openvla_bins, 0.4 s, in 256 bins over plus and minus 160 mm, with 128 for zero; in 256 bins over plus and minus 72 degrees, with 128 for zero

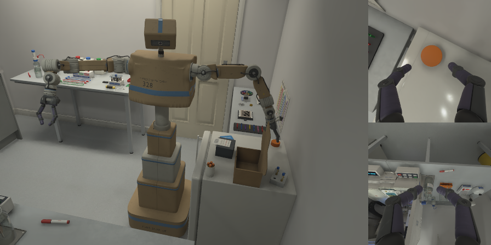R -733 1 1347, -13 99 0, 98 13 -15, 29, tips 0 -23 146, 0 23 146. L 612 99 1740, 32 76 56, 30 48 -83, 79, tips 0 48 146, 0 -47 147. Base. Camera 991, 4 -87 -49

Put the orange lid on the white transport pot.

128 128 128 128 128 128 58 128 128 128 128 128 128 138 130 130 129 129 125 160 128 128 128 128 128 128 128 128 128
